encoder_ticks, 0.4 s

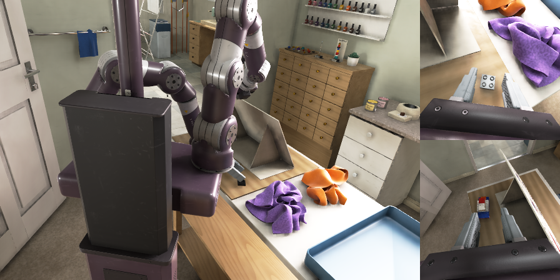R joints 25 5 -2 140 84 38 53, 429 -212 1127, 64 38 -67, 50 -86 -1, 41. L joints -55 36 56 71 140 35 15, 293 -279 857, 9 -75 -65, -99 -12 0, 48. Torso joints 737. Base. Camera -697 -266 1549, 87 10 -49, 15 -99 5
2333,2110,2026,3640,3006,2479,2656,41,1427,2453,2684,2851,3642,2441,2220,48,737,0,0,2048

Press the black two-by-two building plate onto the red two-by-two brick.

2332,2109,2026,3640,3005,2478,2658,41,1417,2527,2676,2789,3660,2444,2210,48,737,0,0,2048
